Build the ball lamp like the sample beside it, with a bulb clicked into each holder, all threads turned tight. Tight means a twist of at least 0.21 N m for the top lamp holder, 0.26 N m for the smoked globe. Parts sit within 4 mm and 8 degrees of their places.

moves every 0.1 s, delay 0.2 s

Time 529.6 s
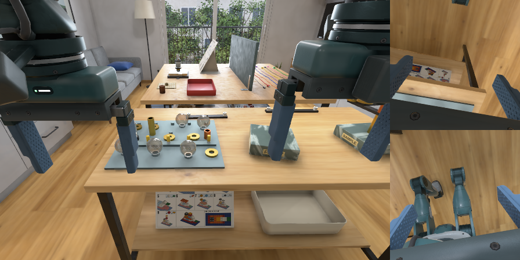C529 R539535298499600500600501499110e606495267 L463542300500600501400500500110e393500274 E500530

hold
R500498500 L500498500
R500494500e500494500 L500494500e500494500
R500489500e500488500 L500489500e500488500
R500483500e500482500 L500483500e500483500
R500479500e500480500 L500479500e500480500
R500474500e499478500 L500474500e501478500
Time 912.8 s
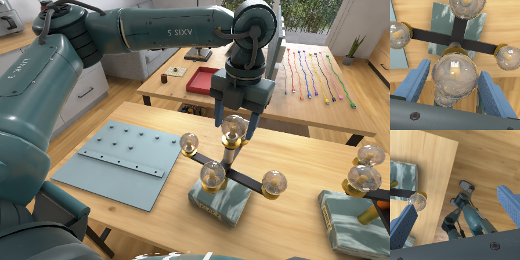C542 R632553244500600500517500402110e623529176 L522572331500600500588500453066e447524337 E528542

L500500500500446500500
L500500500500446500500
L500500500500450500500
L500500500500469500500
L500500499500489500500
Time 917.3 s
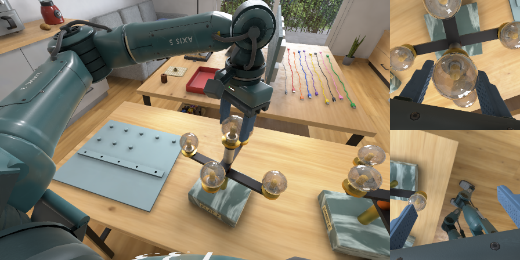C542 R632552244500600500517500402110e623529176 L522572331500600500446500584057e448532338 E528542

L500500501500454500500
L499500501500447500500
L499500500500446500500
L500500499500446500500e500493499
L501500500500446500500
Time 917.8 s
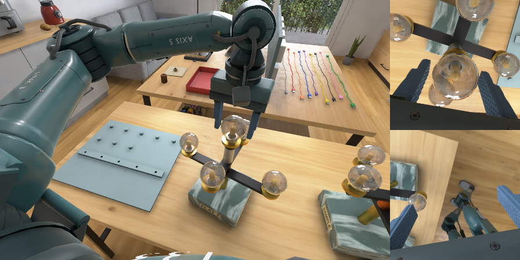C542 R632552244500600500517500402110e623529176 L522572331500600500406500535066e448532338 E528542

L500500500500447500500
L500500500500447500500
L500500500500446500500
L500500500500446500500
L500500500500446500500
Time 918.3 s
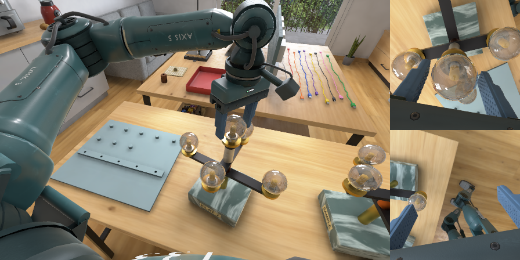C542 R632552244500600500517500402110e623529176 L522572331500600501420500440066e447529337 E528542

L500500500500447500500e499493499
L500500500500447500500
L500500500500446500500
L500500500500446500500
L500499500500446500500
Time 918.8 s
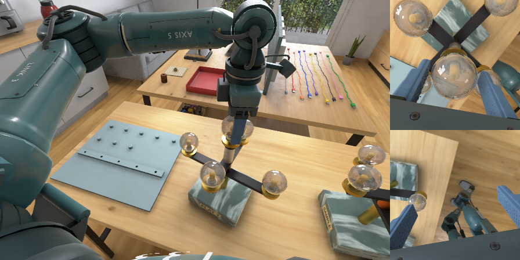C542 R632552244500600500517500402110e623529176 L522572331500600500507500400066e447526337 E528542

L500500500500446500500
L500500500500447500500e499494499
L500500500500447500500
L500500500500446500500
L500500500500446501500
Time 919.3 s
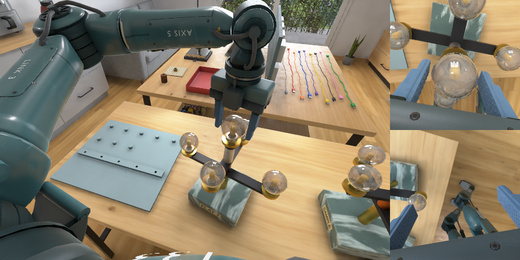C542 R632552244500600500517500402110e623529176 L522572331500600500588500453066e447524337 E528542

L500500500500447501500e500491498
L500500500500447500500
L500500500500450500500
L500500500500468500500
hold
